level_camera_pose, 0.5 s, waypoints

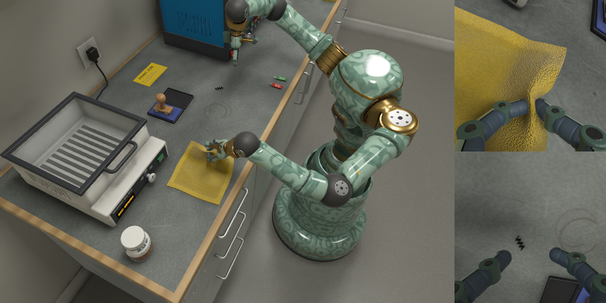R 24 629 862, 0 100 1, -13 1 -99, 26, tips 0 -19 96, 0 18 96. L -60 731 561, -59 70 40, 16 -38 91, 1, tips 0 7 95, 0 -5 94. Camera 1629, -1 79 61, 100 1 0
R506657466500600501487501401026t500500500i500500500 L485683390441570540516462591001t500500500i500500500

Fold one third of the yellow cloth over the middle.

R506657466500600501488500401025t500501500 L483683384435557551501434575000t500488493i500516492
